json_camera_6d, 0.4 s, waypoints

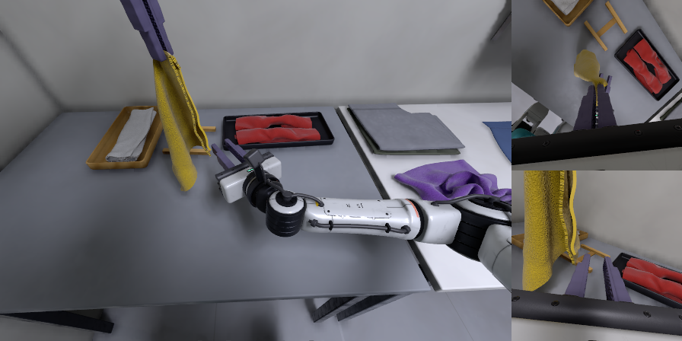R -85 -59 530, -52 -50 69, 85 -39 35, 26. L -150 -190 327, 6 55 83, 54 -72 43, 5. Base. Head 0 48. Camera 466, 0 -67 -74
{"right": {"position": [-0.085, -0.059, 0.530], "rotation": [-0.094, -0.770, -0.631, 0.852, -0.390, 0.350], "gripper": 0.026}, "left": {"position": [-0.150, -0.190, 0.327], "rotation": [-0.837, -0.426, 0.344, 0.544, -0.719, 0.432], "gripper": 0.005}, "base": [0.000, 0.000, 0.000], "head": [-0.001, 0.839]}

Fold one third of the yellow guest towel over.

{"right": {"position": [-0.094, -0.055, 0.525], "rotation": [-0.089, -0.771, -0.631, 0.865, -0.374, 0.335], "gripper": 0.026}, "left": {"position": [-0.150, -0.190, 0.327], "rotation": [-0.838, -0.425, 0.343, 0.542, -0.720, 0.433], "gripper": 0.006}, "base": [0.000, 0.000, 0.000], "head": [-0.001, 0.838]}
